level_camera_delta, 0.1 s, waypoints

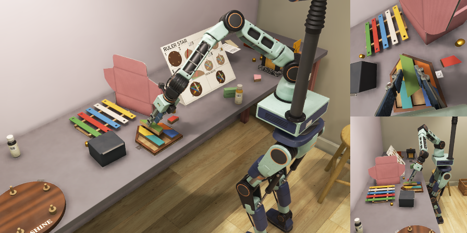R -124 1042 1398, -44 87 23, 70 16 70, 38. Base. Camera 1124, -1 59 81, 100 2 0

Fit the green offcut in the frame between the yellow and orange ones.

R498509502499500501462 B500500500
